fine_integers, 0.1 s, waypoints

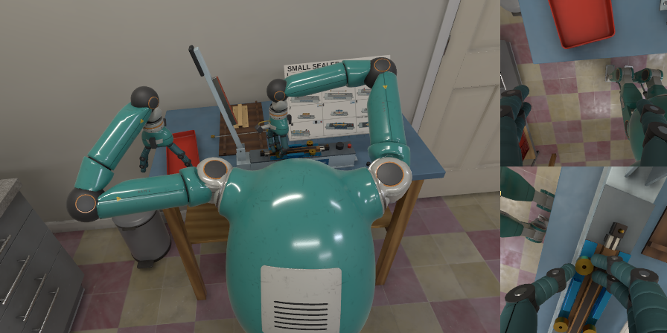R 350 60 98, -1 1 -100, 87 50 0, 19, tips 0 -19 146, 12 17 147, -12 17 147. L 183 404 173, 0 0 -100, 0 -100 0, 126, tips 0 75 145, 12 -74 147, -12 -74 147. Base. Camera -554 28 826, 74 11 -66, 8 -99 -8
35018,5965,9791,-15675,-27071,-93,1887,0,-1872,14555,1151,1709,14693,-1151,1740,14695,18310,40402,17347,31413,7,-7,12610,0,7512,14545,1152,-7404,14655,-1151,-7405,14655,0,0,0

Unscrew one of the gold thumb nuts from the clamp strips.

35000,5929,9840,-19389,-24470,-85,1883,0,-1878,14561,1151,1696,14697,-1151,1752,14703,18273,40361,17375,31412,6,-4,12610,0,7513,14545,1151,-7404,14655,-1151,-7405,14655,-43,9,3
